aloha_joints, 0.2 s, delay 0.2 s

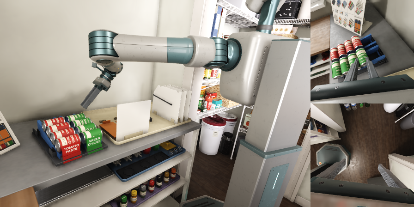R joints 21 109 -53 139 -102 56 -140, 278 -497 143, 0 0 -100, 0 -100 0, 128. L joints 72 87 -89 109 -127 99 -58, 393 726 164, -17 61 -78, 98 16 -9, 28. Torso joints 763. Base. Camera -527 752 467, 87 -40 -29, -39 -92 10
[1.253, 1.514, -1.552, 1.901, -2.212, 1.735, -1.007, 0.22, 0.367, 1.909, -0.933, 2.429, -1.777, 0.980, -2.435, 1.00, 0.763, 0.000, 0.000, 0.000]

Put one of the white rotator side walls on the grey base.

[1.449, 1.450, -1.591, 2.049, -1.954, 1.809, -1.283, 0.22, 0.373, 1.908, -0.936, 2.429, -1.776, 0.982, -2.436, 1.00, 0.763, 0.000, 0.000, 0.000]
